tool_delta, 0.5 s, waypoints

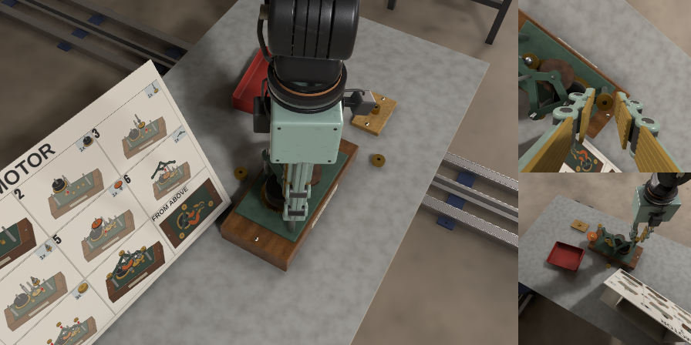R 55 688 445, 0 100 0, -2 0 -100, 32. Camera 834, 0 81 58, 100 0 0

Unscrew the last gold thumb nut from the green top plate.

R500500500500500595500
